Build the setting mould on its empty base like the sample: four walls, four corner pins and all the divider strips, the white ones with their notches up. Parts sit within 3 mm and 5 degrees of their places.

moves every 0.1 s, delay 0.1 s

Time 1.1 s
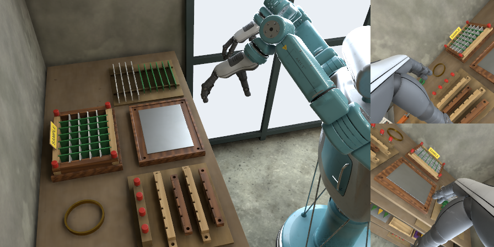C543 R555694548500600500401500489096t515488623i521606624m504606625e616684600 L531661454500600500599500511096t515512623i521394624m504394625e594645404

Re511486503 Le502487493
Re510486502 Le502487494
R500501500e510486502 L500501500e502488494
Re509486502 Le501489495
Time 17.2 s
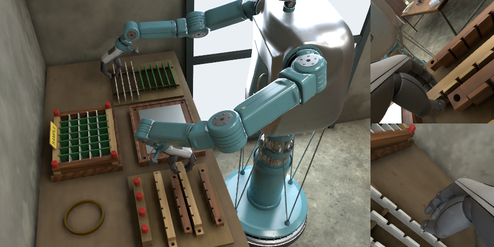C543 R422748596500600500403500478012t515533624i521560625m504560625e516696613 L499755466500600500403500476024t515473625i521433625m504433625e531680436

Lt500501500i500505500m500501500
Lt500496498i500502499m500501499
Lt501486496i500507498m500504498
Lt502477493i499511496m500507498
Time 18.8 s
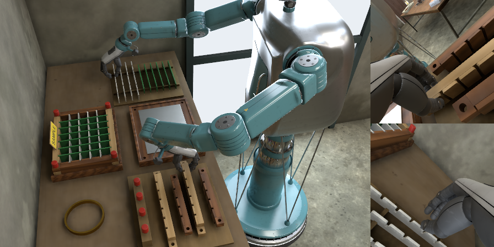C543 R422748596500600500403500478012t515533624i521560625m504560625e516696613 L503755467500600500403500476018t514470624i522437625m504436625e533680433

hold
hold
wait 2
L500501500
hold
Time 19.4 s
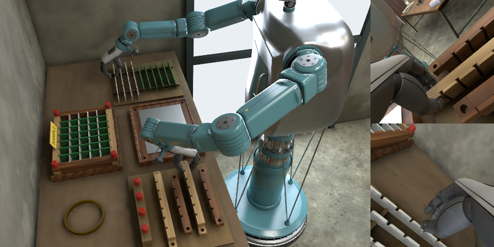C543 R422748596500600500403500478012t515533624i521560625m504560625e516696613 L503755467500600500403500476018t514470624i522437625m504436625e533680433

Lt504477492
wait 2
L501501500
L502501501500499500500t503482495i499510497m501507498
Lt501494498i500503499m500502499
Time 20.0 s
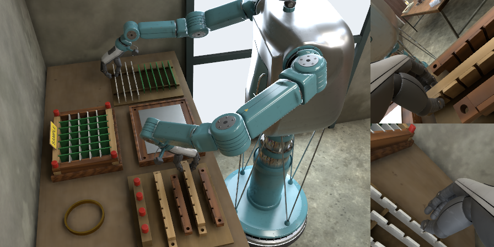C543 R422748596500600500403500478012t515533624i521560625m504560625e516696613 L503755467500600500403500476018t515470624i522437625m504436625e533680433

L501501500500499500500t500501500i500499500m500499500
Lt500501500i500498500m499498500
Lt500501500i500498500m500498500
Lt500502500i500498500m500498500
Lt500505500i500495500m500495500
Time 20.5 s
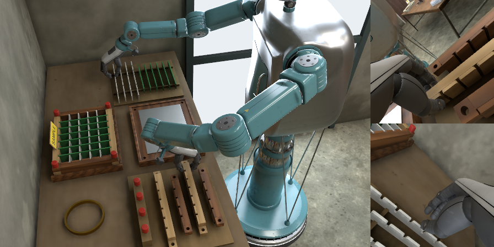C543 R422748596500600500403500478012t515533624i521560625m504560625e516696613 L503756467500600500403500475023t515472624i522434625m504433625e533680433

Lm500496500
hold
hold
L500498500i499500500
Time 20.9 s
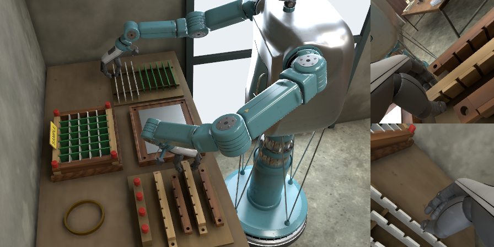C543 R422748596500600500403500478012t515533624i521560625m504560625e516696613 L503756467500600500403500475032t515477624i522430625m504429625e533680433

L500488500
L501478497
L503477483e508484485
L506482467500501500500e513484480
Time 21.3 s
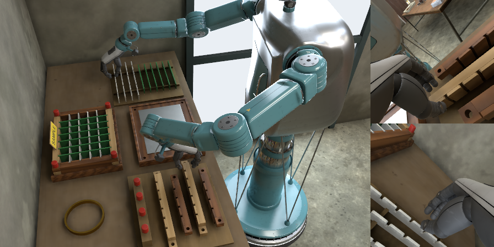C543 R422748596500600500402500478012t515533624i521560625m504560625e516696613 L504749464500600500403500475032t514477624i521430625m504429625e535676429

L508490456500502500500
L508496454500502500500
L507499459
L506500467500501500500
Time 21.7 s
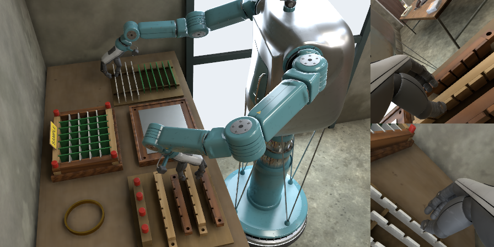C543 R422748596500600500403500478012t515533624i521560625m504560625e516696613 L507746448499600500403500477032t515477624i521430625m504429625e541673422

L503500481
L501500493
hold
hold
hold
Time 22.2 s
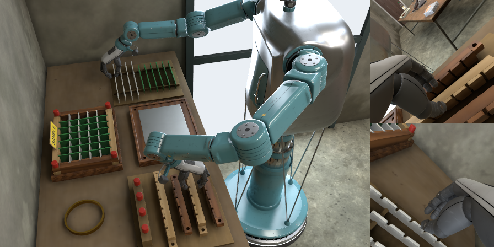C543 R422748596500600500403500478012t515533624i521560625m504560625e516696613 L508746441500600500403500478032t515477624i521430625m504429625e544672419

L499511501499501499500
L499520502499502499500
L499521502
L500516500
